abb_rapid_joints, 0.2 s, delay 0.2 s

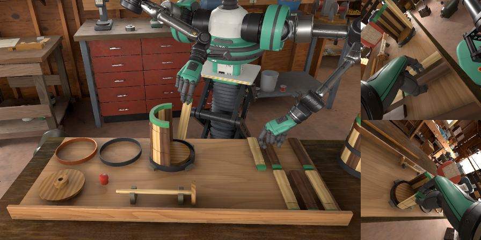R joints 125 23 -115 126 61 -78 101, 427 -12 984, 12 -15 -98, 99 9 11, 9, tips 15 38 125, 21 63 128, 3 62 128, -10 40 66, -22 39 60. L joints 19 98 -48 121 118 -31 -65, 334 300 813, 0 0 -100, -42 91 0, 40, tips 15 -19 124, 24 -74 125, 6 -74 125, -10 -40 66, -21 -40 60. Torso joints 256. Base. Camera 1251 368 1440, -76 -39 -52, -45 90 -1
T_ROB_R: MoveAbsJ [125.0,22.9,-114.8,125.9,61.0,-78.2,100.7], vmax, fine, tool0;
T_ROB_R: g_MoveTo 9.3;
T_ROB_R: Set_thumb [15.4,38.2,125.3];
T_ROB_R: Set_index [21.2,63.0,127.8];
T_ROB_R: Set_middle [3.0,62.0,128.2];
T_ROB_R: Set_ring [-9.9,40.1,66.3];
T_ROB_R: Set_little [-21.7,39.1,59.9];
T_ROB_L: MoveAbsJ [19.1,97.6,-47.9,121.0,118.3,-31.1,-65.3], vmax, fine, tool0;
T_ROB_L: g_MoveTo 39.7;
T_ROB_L: Set_thumb [14.7,-19.3,124.3];
T_ROB_L: Set_index [24.0,-73.9,125.2];
T_ROB_L: Set_middle [5.9,-74.2,125.3];
T_ROB_L: Set_ring [-9.7,-40.0,65.7];
T_ROB_L: Set_little [-20.9,-39.5,59.7];
Set_torso [255.9];
Set_base [0.0,0.0,0.0];

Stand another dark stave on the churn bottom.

T_ROB_R: MoveAbsJ [125.2,25.1,-116.2,128.3,56.3,-76.2,100.6], vmax, fine, tool0;
T_ROB_R: g_MoveTo 0.0;
T_ROB_R: Set_thumb [15.9,53.2,120.2];
T_ROB_R: Set_index [20.5,56.9,125.6];
T_ROB_R: Set_middle [3.7,53.4,124.8];
T_ROB_R: Set_ring [-9.9,40.1,66.4];
T_ROB_R: Set_little [-21.5,39.1,60.0];
T_ROB_L: MoveAbsJ [18.0,94.1,-48.6,118.3,116.8,-31.1,-66.6], vmax, fine, tool0;
T_ROB_L: g_MoveTo 39.4;
T_ROB_L: Set_thumb [14.8,-19.2,124.3];
T_ROB_L: Set_index [24.0,-73.6,125.2];
T_ROB_L: Set_middle [5.9,-73.8,125.3];
T_ROB_L: Set_ring [-9.8,-40.2,65.6];
T_ROB_L: Set_little [-21.4,-39.4,59.0];
Set_base [0.0,-0.1,0.0];
